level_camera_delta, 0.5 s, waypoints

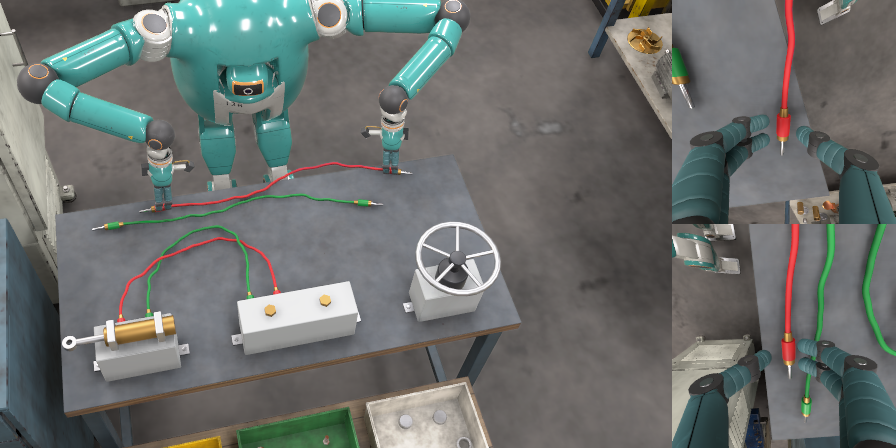R -358 1640 1161, -10 99 -8, 27 -5 -96, 28, tips 0 -22 144, 12 23 145, -12 23 145. L 253 1641 1307, 11 99 -7, 15 6 99, 28, tips 0 22 144, 12 -24 146, -12 -23 146. Base. Camera 1681, 5 83 56, 100 -6 0

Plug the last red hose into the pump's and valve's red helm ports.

R500519500500500500505t500496502i500502501m500501501 L500518500500502500506t500504502i500499501m500498501 B501500500
